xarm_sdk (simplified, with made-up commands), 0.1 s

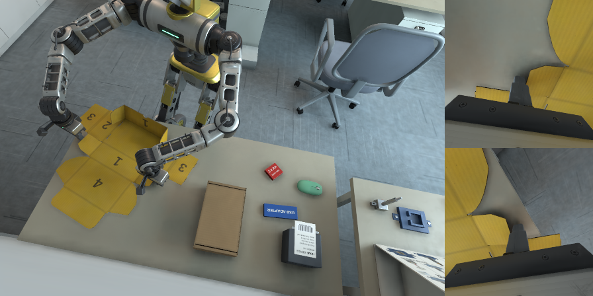R 549 -199 21, 0 0 -100, 1 -100 0, 0. L 543 198 19, 0 0 -100, 2 -100 0, 0. Base. Camera 727 512 916, -45 -16 -88, -49 87 9
right.set_servo_cartesian([549.2, -199.4, 20.6, 179.8, 0.2, 0.6])
right.set_gripper_position(0)
left.set_servo_cartesian([543.2, 198.1, 19.2, 179.9, 0.2, 0.9])
left.set_gripper_position(0)
base.move(0.0, 0.0, 0.0)

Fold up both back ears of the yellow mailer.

right.set_servo_cartesian([549.2, -189.4, 27.6, 179.8, 0.1, 0.6])
right.set_gripper_position(2)
left.set_servo_cartesian([543.2, 187.1, 26.1, 179.9, 0.1, 0.9])
left.set_gripper_position(2)
base.move(0.1, 0.0, 0.0)
